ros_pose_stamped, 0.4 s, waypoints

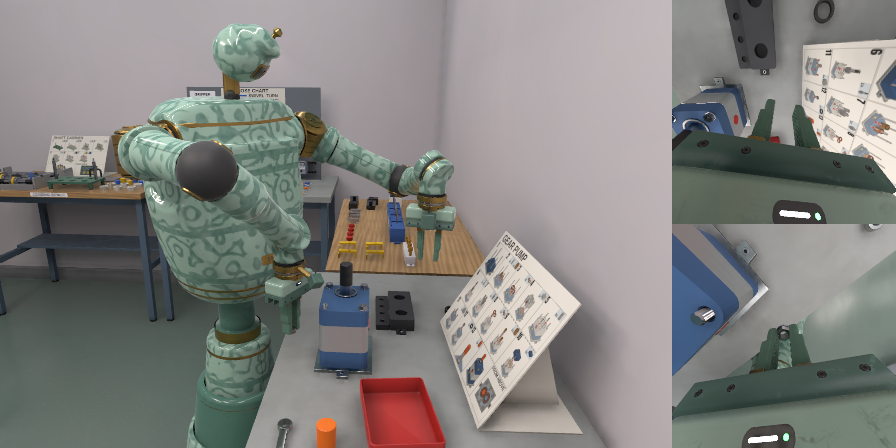R 287 -77 111, 0 1 -100, 13 -99 -1, 16. L 438 247 222, 0 0 -100, 94 34 0, 26. Base. Camera 960 -741 621, -61 74 -28, 77 64 0
right_pose: {position: {x: 0.2867, y: -0.0772, z: 0.1114}, orientation: {x: -0.998, y: -0.066, z: -0.001, w: 0.004}}
right_gripper: {position: 0.0160}
left_pose: {position: {x: 0.4381, y: 0.2475, z: 0.2218}, orientation: {x: -0.573, y: -0.819, z: 0.000, w: 0.002}}
left_gripper: {position: 0.0262}
base: {forward: 0.0000, left: 0.0000, turn_left: 0.000}

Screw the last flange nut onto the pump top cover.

right_pose: {position: {x: 0.3097, y: -0.0490, z: 0.1875}, orientation: {x: -0.993, y: -0.119, z: 0.002, w: -0.001}}
right_gripper: {position: 0.0000}
left_pose: {position: {x: 0.4379, y: 0.2476, z: 0.2213}, orientation: {x: -0.574, y: -0.819, z: 0.000, w: 0.001}}
